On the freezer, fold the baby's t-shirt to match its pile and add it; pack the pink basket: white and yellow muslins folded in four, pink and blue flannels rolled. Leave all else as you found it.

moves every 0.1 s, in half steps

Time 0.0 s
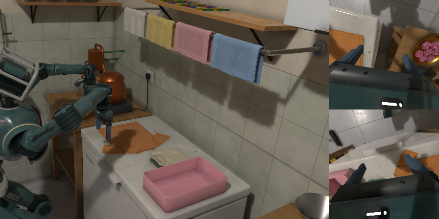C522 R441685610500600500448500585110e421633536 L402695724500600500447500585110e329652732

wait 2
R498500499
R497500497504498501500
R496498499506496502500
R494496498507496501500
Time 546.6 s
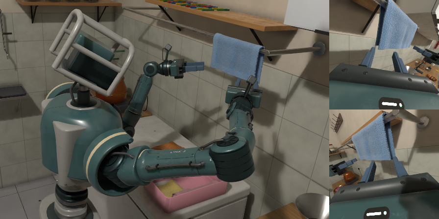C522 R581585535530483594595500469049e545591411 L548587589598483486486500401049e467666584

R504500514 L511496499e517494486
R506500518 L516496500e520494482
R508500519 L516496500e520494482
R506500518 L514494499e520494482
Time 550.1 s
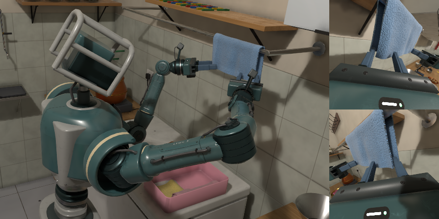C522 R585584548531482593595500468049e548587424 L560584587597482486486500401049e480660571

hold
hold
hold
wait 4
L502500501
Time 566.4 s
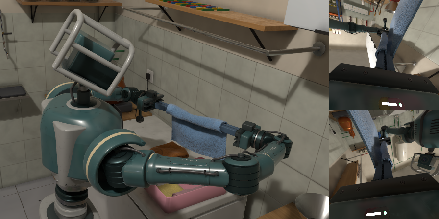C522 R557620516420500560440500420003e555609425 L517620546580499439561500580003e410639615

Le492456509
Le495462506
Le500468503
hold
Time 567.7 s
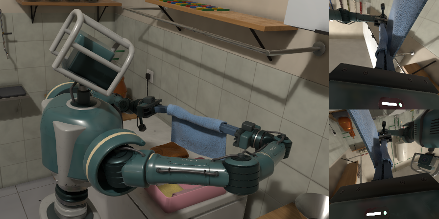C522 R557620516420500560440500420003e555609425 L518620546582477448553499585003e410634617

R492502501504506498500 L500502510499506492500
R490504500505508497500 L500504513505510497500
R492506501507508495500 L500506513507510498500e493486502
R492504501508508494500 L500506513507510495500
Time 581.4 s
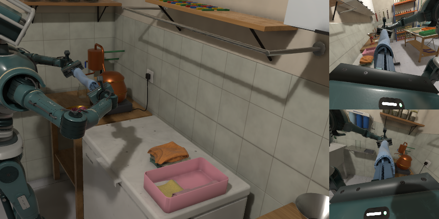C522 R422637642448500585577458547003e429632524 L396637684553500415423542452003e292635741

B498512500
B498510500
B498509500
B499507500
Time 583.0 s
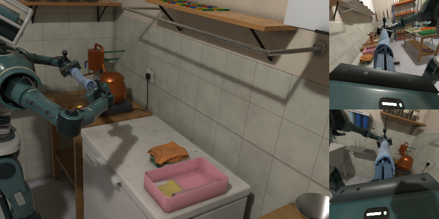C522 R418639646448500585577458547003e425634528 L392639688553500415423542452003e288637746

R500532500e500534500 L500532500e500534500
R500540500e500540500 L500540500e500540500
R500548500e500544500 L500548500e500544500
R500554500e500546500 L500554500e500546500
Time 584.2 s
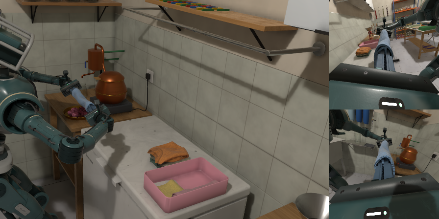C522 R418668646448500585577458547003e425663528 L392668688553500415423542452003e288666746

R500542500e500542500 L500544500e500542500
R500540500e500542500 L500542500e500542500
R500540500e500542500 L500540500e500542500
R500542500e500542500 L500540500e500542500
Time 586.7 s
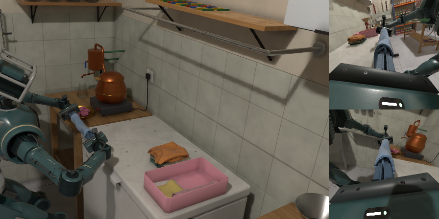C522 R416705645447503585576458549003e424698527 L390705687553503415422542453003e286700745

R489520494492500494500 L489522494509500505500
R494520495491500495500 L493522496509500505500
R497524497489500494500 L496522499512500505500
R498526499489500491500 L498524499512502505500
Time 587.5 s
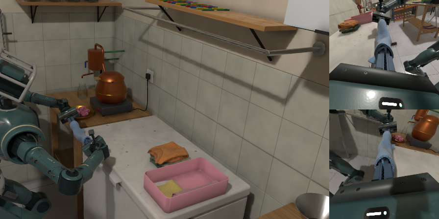C522 R414716644449524583572459556003e423696526 L388716686551524418418541461003e286698746

R503516503489500494500 L503516503509500505500
R506512502494500495500 L505510504507500504500
R509508505495500496500 L509506505507500504500
R512506507495498496500 L514506509
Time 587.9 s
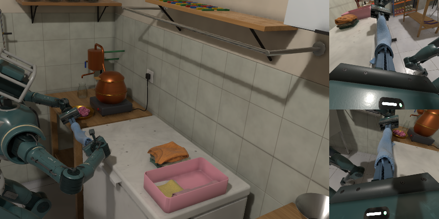C522 R415718645450530581571460558003e425696528 L390718687551530419417541463003e288697746

R518504510495498496500 L518504512504500501500
R523502513497500497500e513494519 L521504515504502501500
R524504515 L524504515504502501500
R527504514498500496500 L524504515
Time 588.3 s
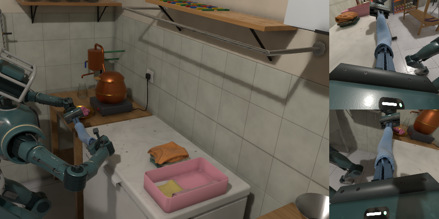C522 R420719648450532580570460559003e427695532 L395719690550532420416541464003e293698747

R527502514 L523502516503500500500
R524500515498500496500 L524500518504500501500
R523502513 L524500515504500501500
R523502513500498497500 L523502513504502498500
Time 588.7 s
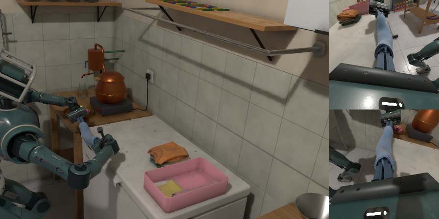C522 R425719651451534580569459560003e430696536 L399719693550534420416541465003e298699747

R524502515501498496500 L523502516
R526500516501498493500 L526500516504502495500
R526500516501498493500 L526500516507502495500
R526500516502498494500 L526502516507502495500
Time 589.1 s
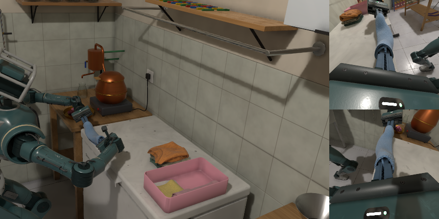C522 R431719655451536579566456561003e432696541 L405719697550536421417545468003e303700747

R527502514504496493500 L526502516506504492500
R524502515503496490500 L524500515506504492500
R524500515505496488500 L523500516508504491500
R521500512506496489500 L520500514508504491500
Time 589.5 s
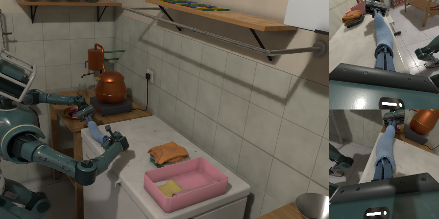C522 R437720658451536579561449561003e434697545 L411719700549536421419551473003e308701747

R518502510506496489500 L518502510508506491500
R515502510506494487500 L515500510509506489500
R511500506506494487500e504494508 L509500508509504489500
R506498502507494488500 L505502504509504489500
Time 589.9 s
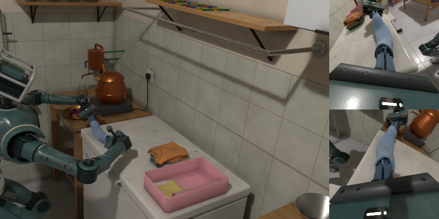C522 R439720660451537579553441561003e435698549 L413720702549537421422559479003e311702746

R502500501506494487500 L502502501509506489500
R500502500506494487500 L500500500510508488500e502494501
R500500500507494485500 L500500500511508486500
R498500499508494484500 L500500500511506486500
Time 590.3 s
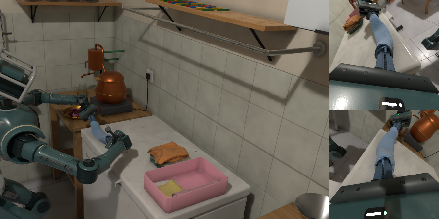C522 R440720660451539578544433560003e435698549 L414720702549539422427567488003e312701746

R498500499506494489500 L500500500506504489500
hold
hold
hold
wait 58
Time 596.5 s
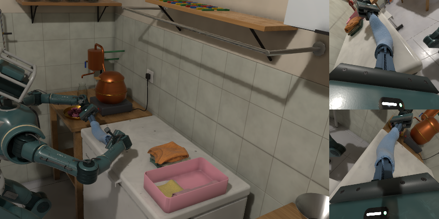C522 R439720660451539578541431560003e435698549 L414720702549539422429569490003e312702746

R500500500502498494500 L498498499504502495500
R500498500506496487500 L497498497509506489500
R501496498508492481500 L497500497513510485500
R500498497509490479500 L498500499515510481500
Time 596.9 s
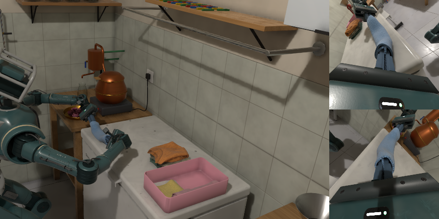C522 R439719659452540578531425558003e435698549 L413720701548540422435576498003e312702746

R498500499511490480500 L500500500515510481500
R498500499512490479500 L497500500512510482500
R498500499511490480500 L497500500512510482500
R498502499510490482500 L498500499512510482500
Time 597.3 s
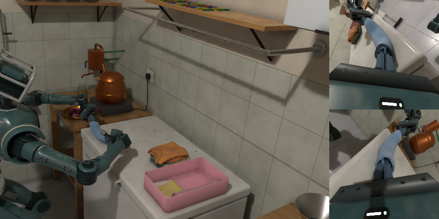C522 R439720659452541578515417553003e435699548 L413720701548541423446583511003e311703746

R498502499511490483500 L498500499511510483500
R498500499511492483500 L498502499510508482500
R497500500511492483500 L498502499510508482500
R496502499511490483500 L496500499511510483500
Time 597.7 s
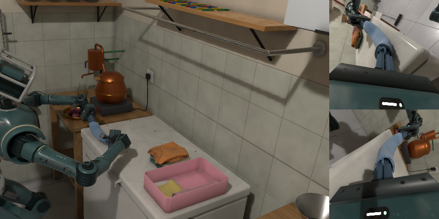C522 R439720659452541578501412547003e435700548 L412720701548541423458588521003e311704746

R497502497511490483500e500496497 L497500497511510483500
R497502497511490483500 L497502497510510482500
R497502497512492482500 L497504497510508482500
R496504499512492482500 L497504497510508482500
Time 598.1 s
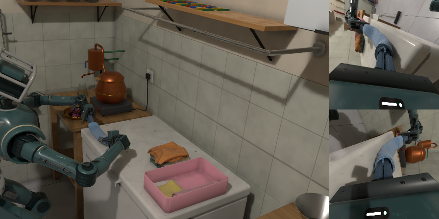C522 R438721659452540578486409538003e434701547 L412721700548541422472591530003e310705746

R497502497511492483500 L497502497510510482500
R497502497511490483500 L496502499510510482500
R497502497511490483500 L497502497510508482500
R496502499511490483500 L497502497510508482500e494498501
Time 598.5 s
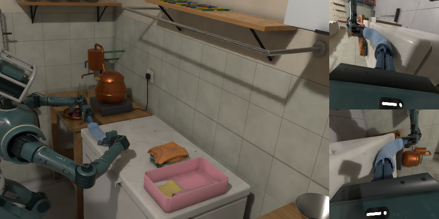C522 R437721658452540578472409529003e434702547 L411721700548540422486591538003e310707745

R496502499510494488500 L496502499507506485500
R498502499 L497500500504504493500
L500500500
hold
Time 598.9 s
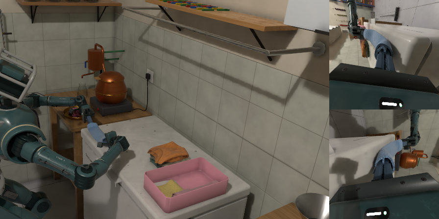C522 R437721658452539579468409526003e433703546 L411721700548539422492591541003e309706745

hold
hold
R500500500500498500510
R500500500500498500506
hold
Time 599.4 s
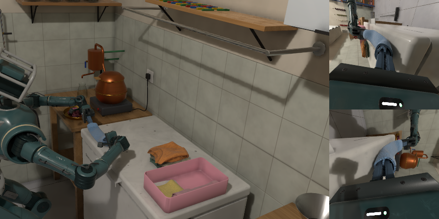C522 R437721658451539578468409526008e433703547 L411721700548539422491591541003e309706745

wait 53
R501498498
R504496493
R506494489
R507494488
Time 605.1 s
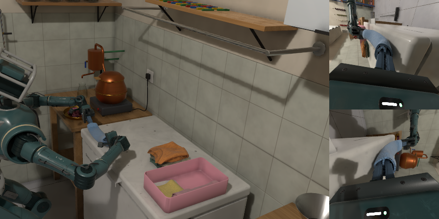C522 R437721657451539578468409526008e433703546 L411721700548539422491591541003e309706745

R509494486
R510492485
R511490483
R511488483500500500497
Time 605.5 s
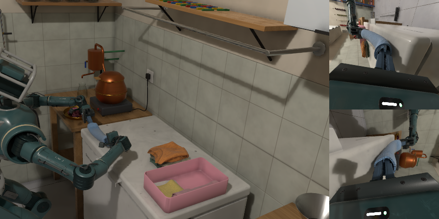C522 R439719653451539578468409526008e433702544 L411721700548539422491591541003e309706745

R512488482
R511488480
R509492486
R502496494
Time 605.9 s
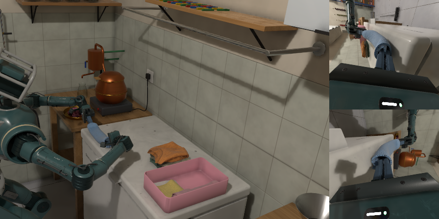C522 R442716650452539578468409526000e432701542 L411721700548539422491591541003e309706745

R500500500500500500509
hold
hold
hold
hold
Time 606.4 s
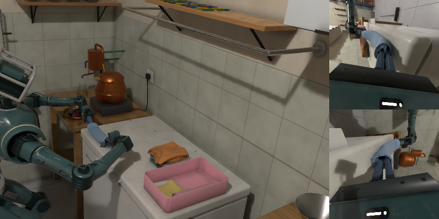C522 R442716650452539578468409526008e432701542 L411721700548539422491591541003e309706745

R508490484497502500500
R516480471493504502505
R514476480486508504500
R505480494481510508508
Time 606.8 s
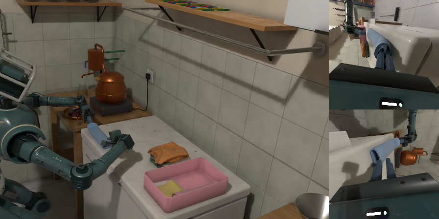C522 R444713646453543578470410532013e432698540 L411721700548539422491591541003e309706745

R500484500478512508500
R500486500477512509503
R500486503477512509500
R500486503478512508504
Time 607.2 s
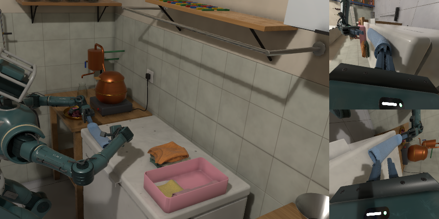C522 R444710646456551574479414547020e433693541 L411721700548539422491591541003e309706745

R500488503478512508500
R499490502480512509504
R499492504480514509500
R499492502478512508503
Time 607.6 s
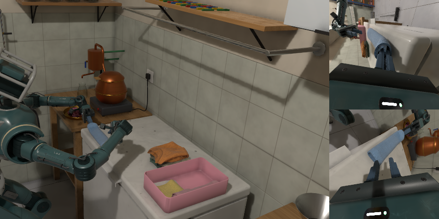C522 R444708647459560569490422561028e434690544 L411721700548539422491591541003e309706745

R499496502478512508500
R499498504479514506505
R499498504481516505500e502476510 Le500502500
R499500504482518503505
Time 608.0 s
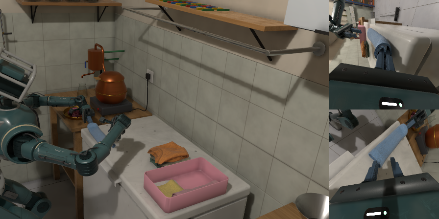C522 R444707647463568563501433574036e435685546 L411721700548539422491591541003e309706745

R498500506483518502500
R495500506482518500505
R495500506480520502500
R496500507482520503505
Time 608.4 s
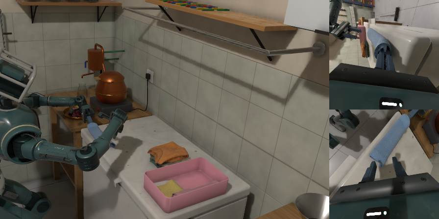C522 R443706649470576557513444582046e436681549 L411721700548539422491591541003e309707745

R495500509483518502500
R494500511482518500505
R494500511482520500500
R494500511483520502505
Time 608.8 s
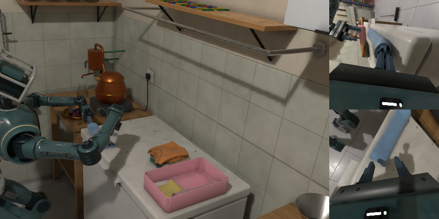C522 R442707651477583550526456586056e437677553 L411721700548539422491591541003e309707745

R494500511482518503500
R494498513480518502505
R493500512482518500500
R493500512483520502505
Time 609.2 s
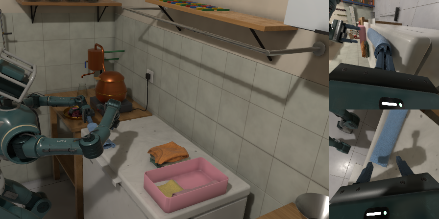C522 R440707654482590540540470586066e438673560 L411721700548539422491591541003e309707745

R493500512483520502500
R493500512482518500505
R493500512482518500500
R494500513482520503505
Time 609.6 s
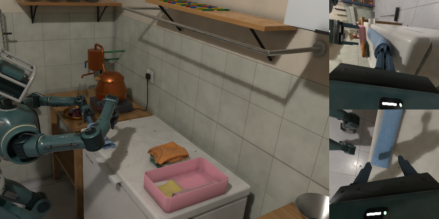C522 R439707656486595529553482583076e438669567 L411721700548539422491591541003e309707745

R493500515483520502500
R491500514484518500503
R493504512484520497500e493476533
R493508512485522496504
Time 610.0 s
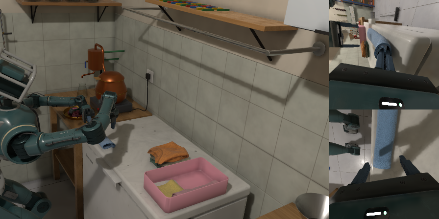C522 R437707659489598519565493575084e437664575 L411721700548539422491591541003e309707745

R491512514487522494500
R493518515487522494503
R492522516488522495500
R490524515488522495503
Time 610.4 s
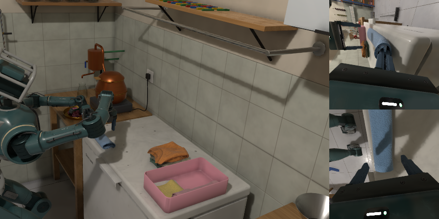C522 R436710662495599511576497565091e436662583 L411721700548539422491591541003e309707745

R490524515487522494500
R492524516487520494500
R494514511
R499506502497504500500
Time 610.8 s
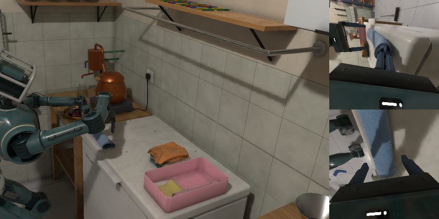C522 R433715666500600502585499553094e434661590 L411721700548539422491591541003e309707745

R501500498
hold
R500500500500498500496
R498504499
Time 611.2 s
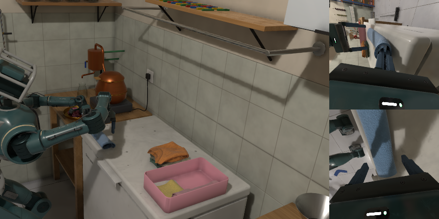C522 R434715665499600501585500553093e434661590 L411721700548539422491591541003e309707745

R500510497
R500512497
R500510497
R500510497502500501496
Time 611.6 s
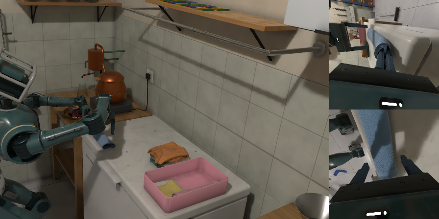C522 R433717665499600501585500553090e435662590 L411721700548539422491591541003e309707745

R501512496
R501510496
R500510497
R500510497
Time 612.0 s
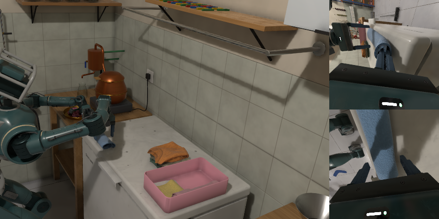C522 R433720664499600502585500553086e435664588 L411721700548539422491591541003e309707745

R500510497
R500512497
R501512498
R500512500
